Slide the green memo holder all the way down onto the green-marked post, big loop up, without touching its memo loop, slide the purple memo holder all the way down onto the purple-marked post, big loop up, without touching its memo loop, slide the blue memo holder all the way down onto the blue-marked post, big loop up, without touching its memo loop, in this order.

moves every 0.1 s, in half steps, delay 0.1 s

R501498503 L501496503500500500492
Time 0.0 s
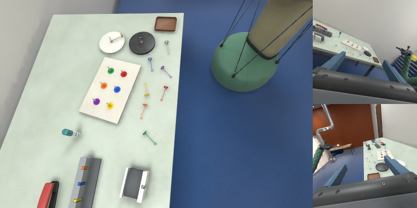C570 R503598468487507401401499513110e562701563 L594604304406509533530476592110e727685327

L487502499502496497500
L465514492506488494483
L442524487511480490500
L431526485515476488492
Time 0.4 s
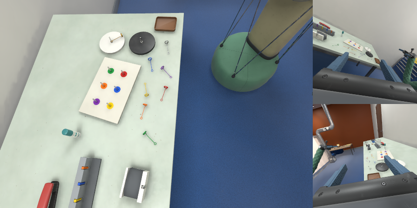C570 R503598468487508401401499513110e562701563 L587607302404512526521470593093e727682324

L428526483516472486500
L432528484517470485491
L436526486517470485500e471478460
L437524484518470486492e455488463
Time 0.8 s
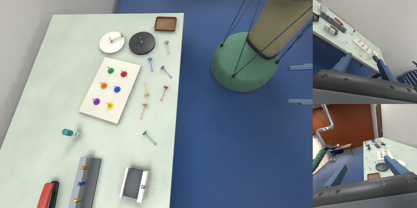C570 R503598468487508401401499513110e562701563 L573613298402520510501459591076e726677317

L439524485518470486500e444496465
L440524486517470485492e432502469
L445520487517470485500
L446520488517470485491
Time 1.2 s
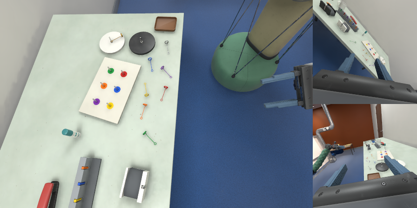C570 R503598468487508401401499513110e562701563 L560618295405530493477449583060e715676310

L446520488517470485500
L448518489517470485492
L448520489517470485500
L450520490517472485492
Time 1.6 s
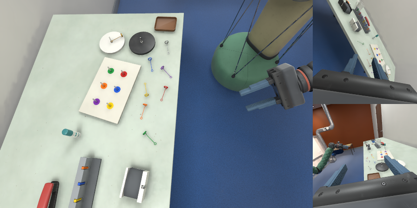C570 R503598468487508401401499513110e562701563 L548623292413543477454443568043e696679307

L453518489517472485500
L451518488517470485491
L451518488517470485500
L451518488517472485496
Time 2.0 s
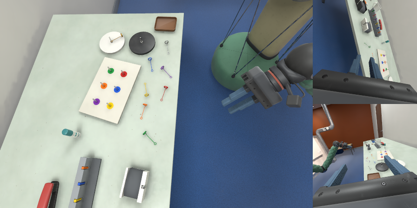C570 R503598468487508401401499513110e562701563 L537628289425556465435442548026e675680305

L453518489518472486500
L451518488518472486500e420470481
L451518488517472485500e441442458
L452518486517470485500e444430453
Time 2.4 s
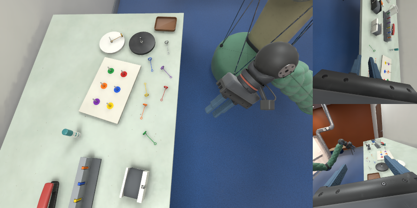C570 R502599468487508401401499513110e562701563 L525633286440569459420445525022e657677304

L452518486517472485500e443432460
L452520486517472485500e441436466
L451518488518472486500e437436472
L448518489518472486500e434436478
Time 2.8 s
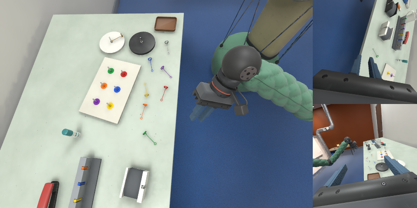C570 R503599468487508401401499513110e562701563 L514638283458580457412453500022e645663295

L449520487518472486500e431436483
L447520486518472486500e427436488
L447520486516472486500e429438493
L443520486517472485500e423434499
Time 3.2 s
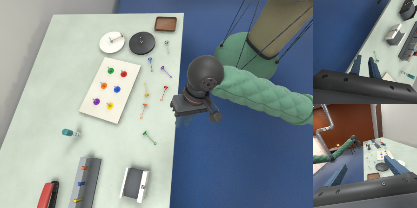C570 R503598468487508401401499513110e562701563 L501644279478590462410467472022e628645290

L441522485518472486500e420434504
L441522485517472487500e418436510
L438526482517470487500e411434518
L435526483517472487500e404440530
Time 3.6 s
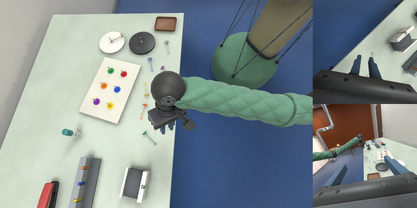C570 R502599468487508401401499513110e562701563 L487650276497596472416482449022e611631291

L440532484516474486500e401460545
L444542484515476488500
L461548487513480491500
L476548490510484492500
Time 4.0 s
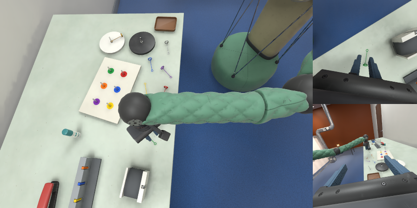C570 R502599468487508401401499513110e562701563 L476658272509598483425495435022e597625298

L490544494505490496500
L499534497
L503520499
L503506499500500500500
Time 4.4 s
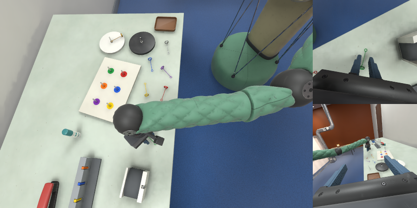C570 R502599468487508401401499513110e562701563 L474667271513598487429500430022e590626303

hold
hold
L503498499
hold
hold
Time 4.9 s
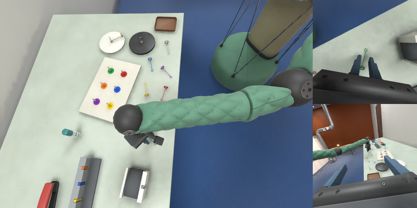C570 R502599468487507401401499513110e562701563 L473667271513598487429500430022e590626303

L506494499
L507494500
hold
L503498499
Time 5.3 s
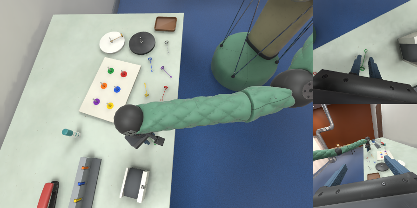C570 R503599468487507401401499513110e562701563 L474667271513598487429500430022e591626303

hold
L502498501502500501491
L503500502
L503504502
L502506501
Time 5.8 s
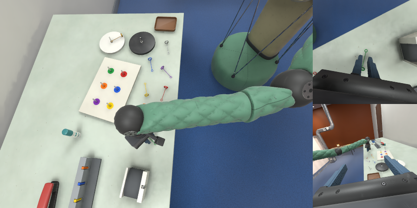C570 R502599468487507401401499513110e562701563 L474668271513598487429500430013e591626303

L502508501
L502508501
L502506501
L502506501
